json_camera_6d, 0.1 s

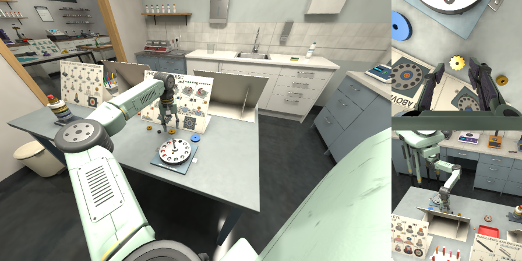R -136 -24 720, 0 77 64, -98 11 -14, 54. Base. Head -34 40. Camera 492, 0 -76 -64
{"arm": {"position": [-0.136, -0.024, 0.720], "rotation": [0.179, 0.633, -0.753, -0.984, 0.114, -0.138], "gripper": 0.054}, "base": [0.000, 0.000, 0.000], "head": [-0.600, 0.700]}

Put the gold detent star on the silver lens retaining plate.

{"arm": {"position": [-0.136, -0.022, 0.722], "rotation": [0.179, 0.639, -0.748, -0.984, 0.114, -0.138], "gripper": 0.054}, "base": [0.000, 0.000, 0.000], "head": [-0.600, 0.700]}
